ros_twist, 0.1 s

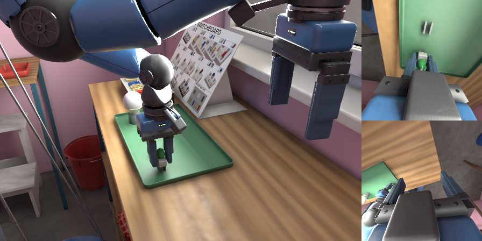R 570 -295 279, 0 0 -100, 0 -100 0, 94. L 399 -27 38, 0 0 -100, 98 22 0, 29. Base. Camera 356 -625 457, 14 87 -46, 99 -17 -2

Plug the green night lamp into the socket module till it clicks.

right_twist: {linear: {x: 0.000, y: 0.000, z: 0.000}, angular: {x: 0.00, y: 0.00, z: 0.00}}
right_gripper: {position: 0.094}
left_twist: {linear: {x: 0.000, y: 0.000, z: 0.000}, angular: {x: 0.00, y: 0.00, z: 0.00}}
left_gripper: {position: 0.000}
cmd_vel: {linear: {x: 0.000, y: 0.000}, angular: {z: 0.00}}
